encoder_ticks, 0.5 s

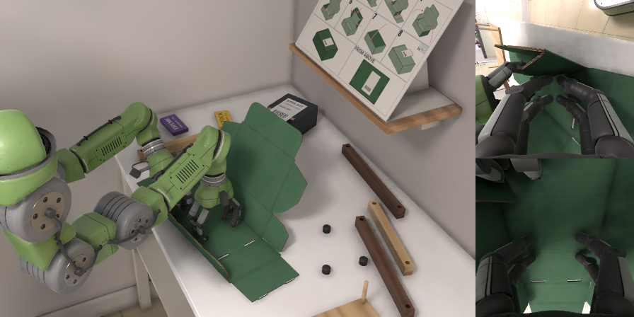R joints -19 12 56 31 41 -121 61, 561 -29 18, 0 -1 -100, 100 0 0, 65, tips 18 -41 146, 18 40 147, -18 43 147, -18 -42 147. L joints 9 3 38 59 95 -128 -43, 526 80 32, 1 -74 -67, 0 67 -74, 4, tips 18 10 146, 18 -11 147, -18 -9 147, -18 10 147. Torso joints 723. Base. Camera -112 -1043 1125, 48 65 -59, 81 -59 0
1826,2181,2680,2396,2515,673,2741,65,18,-41,146,18,40,147,-18,43,147,-18,-42,147,2147,2078,2475,2722,3125,588,1562,4,18,10,146,18,-11,147,-18,-9,147,-18,10,147,723,0,0,2048

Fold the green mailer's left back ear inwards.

1829,2175,2663,2403,2505,697,2726,73,18,-41,146,18,47,148,-18,39,147,-18,-39,148,2234,2126,2492,2669,3134,482,1556,4,18,9,146,18,-10,147,-18,-10,147,-18,10,147,722,0,0,2048
